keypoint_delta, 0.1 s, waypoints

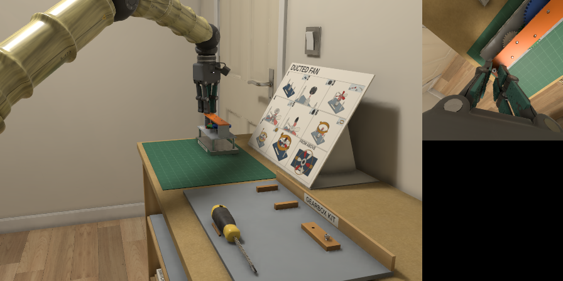R -16 244 1368, 0 100 0, -74 0 -67, 15. Base. Camera 360, 0 25 97, 100 1 0

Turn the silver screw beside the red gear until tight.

R497500495479500510522500487 B500500500
